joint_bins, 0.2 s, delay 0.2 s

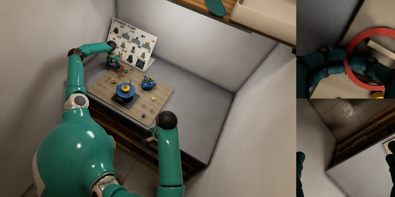R joints -5 140 77 104 -39 104 154, 325 -180 358, 0 0 -100, 0 100 0, 126, tips 0 -75 146, 12 74 147, -12 74 147. L joints 88 100 -87 67 -67 71 -50, 450 640 13, 1 -1 -100, 83 -56 1, 3, tips 0 12 129, 12 -7 130, -12 -8 131. Torso joints 399. Base. Camera 72 -377 1145, 36 45 -82, 87 -49 11

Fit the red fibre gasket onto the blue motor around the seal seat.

128 128 128 128 128 128 128 255 128 128 128 128 128 128 128 128 128 131 130 130 129 126 133 129 0 128 128 128 128 129 128 128 128 128 128 128 128 128
